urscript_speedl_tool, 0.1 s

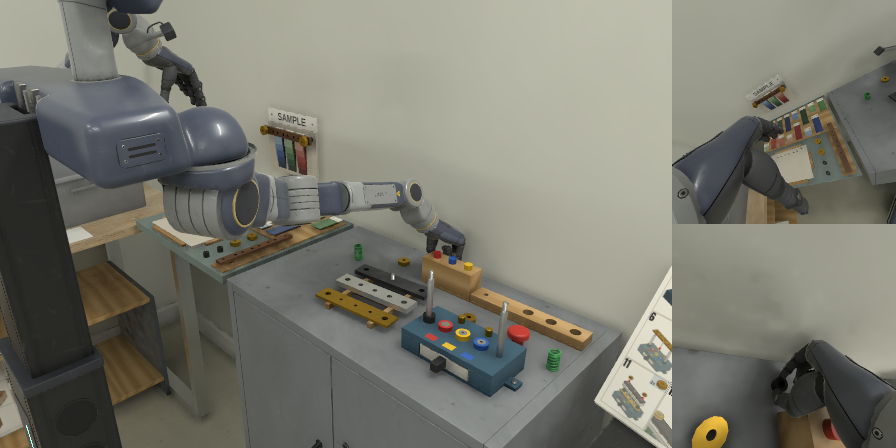R 250 638 1204, 2 100 4, 96 -3 27, 8, tips 15 31 124, 15 63 125, 6 44 69, -9 40 61, -21 39 55. L -352 252 1257, 0 100 -1, -54 0 -84, 96, tips 15 12 123, 21 -106 124, 4 -106 125, -13 -107 122, -28 -104 102. Base. Camera 1555, -1 40 92, 100 2 0

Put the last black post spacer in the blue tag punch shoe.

speedl(in_tool([0.000, 0.000, 0.000, 0.00, 0.00, 0.00]), a=5) # right
rq_move(255) # right
set_thumb([0.000, 0.000, 0.000]) # right
set_index([0.000, 0.000, 0.000]) # right
set_middle([0.000, 0.001, -0.011]) # right
set_ring([0.001, -0.001, -0.010]) # right
set_little([-0.006, 0.001, -0.013]) # right
speedl(in_tool([0.000, 0.000, 0.000, 0.00, 0.00, 0.00]), a=5) # left
rq_move(0) # left
set_thumb([0.000, 0.000, 0.000]) # left
set_index([0.000, 0.000, 0.000]) # left
set_middle([0.000, 0.000, 0.000]) # left
set_ring([0.000, 0.000, 0.000]) # left
set_little([0.000, 0.000, 0.000]) # left
set_base([0.000, 0.000, 0.00])
